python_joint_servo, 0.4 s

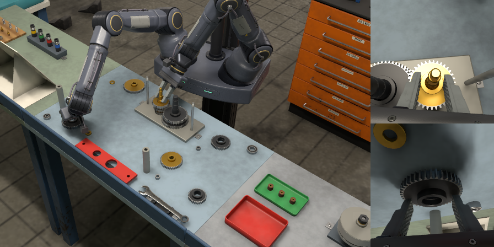R joints 7 66 2 59 -55 83 -40, 554 -367 31, -31 -53 -79, 86 -51 0, 55. L joints -44 46 11 131 -117 40 -45, 339 -78 90, 56 -25 -79, -41 -91 0, 31. Torso joints 575. Base. Camera 1572 600 1246, -67 -31 -68, -44 90 3
right.servo_j([0.127, 1.150, 0.029, 1.022, -0.962, 1.451, -0.704])
right.gripper.move(0.055)
left.servo_j([-0.761, 0.811, 0.199, 2.290, -2.034, 0.694, -0.780])
left.gripper.move(0.031)
torso.move(0.575)
base.move(0.000, 0.000, 0.000)

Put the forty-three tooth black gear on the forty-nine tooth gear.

right.servo_j([0.128, 1.153, 0.030, 1.017, -0.961, 1.453, -0.708])
right.gripper.move(0.031)
left.servo_j([-0.759, 0.812, 0.199, 2.289, -2.034, 0.691, -0.780])
left.gripper.move(0.043)
